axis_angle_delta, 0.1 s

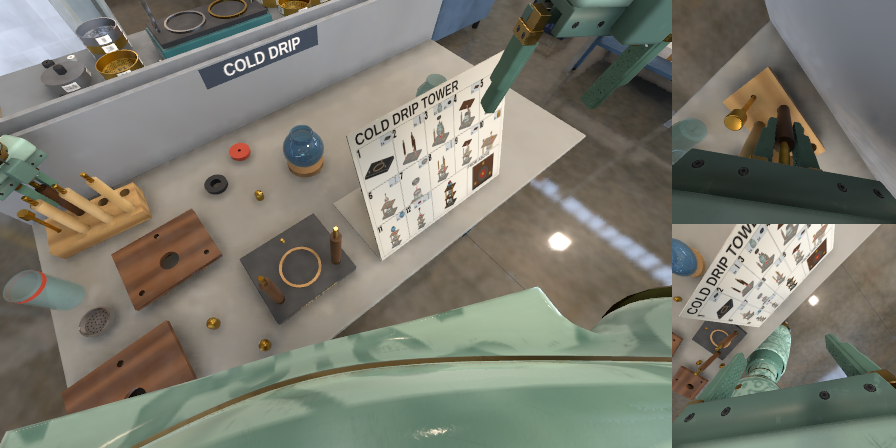R 350 -306 1100, 0 0 -100, -18 -98 0, 110. L 603 499 823, 0 0 -100, 88 -48 0, 21. Base. Camera 153 -15 1293, 45 -11 -89, -24 -97 0

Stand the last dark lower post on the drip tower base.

right position: 0.0 0.0 0.0
left position: 0.0 0.0 1.9; rotation: 0.46 -0.84 0.29 0.1; gripper: 0.0
base: 0.0 0.0 0.0
